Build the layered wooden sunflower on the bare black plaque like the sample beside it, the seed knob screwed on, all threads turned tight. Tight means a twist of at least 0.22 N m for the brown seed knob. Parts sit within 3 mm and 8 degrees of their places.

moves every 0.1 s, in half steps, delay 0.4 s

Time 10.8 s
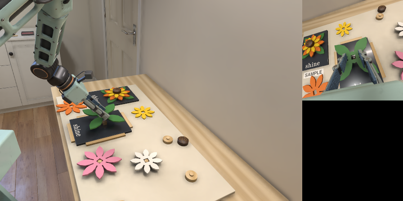C530 R455623431555579529546501411045e450500368

R502506500
R502510500
R502510500500500498500
R502510500
R504512501
R504512501498500500500
R502510500
R502510500
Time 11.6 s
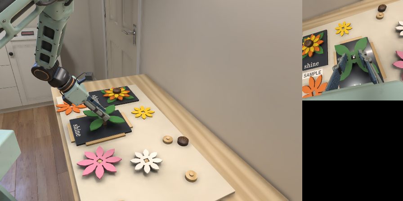C530 R455625431555578529546501411045e451501369

R502510500
R500510500
R498512500
R500512500
R500510500
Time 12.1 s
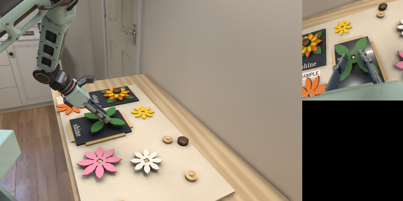C530 R456628432555578528546500411045e451504371

R500510500
R500512500
R500512500
R500510500
R500506500
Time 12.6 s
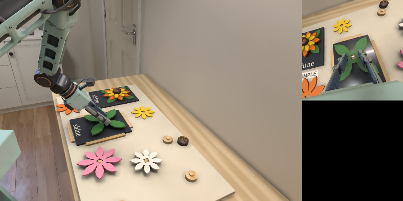C530 R456631432555578528546500411045e452506373

hold
hold
R500504500500500500514
hold
hold
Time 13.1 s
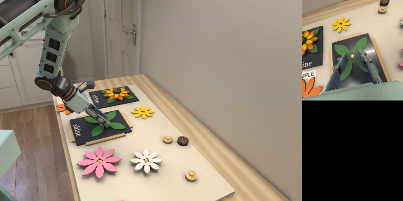C530 R456633432555578529546500411045e452508374

hold
hold
hold
R498486500
R496468501500494500503
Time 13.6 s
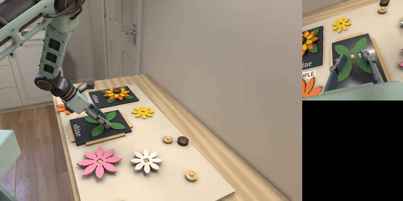C530 R456634432556578529546500411059e452508374

R484454511500476500500e499458465
R472454517500456500506e502454456
R463466523498444502500e504460456
R459482525498440502500
R459496525500438500500
R459498525500438500506
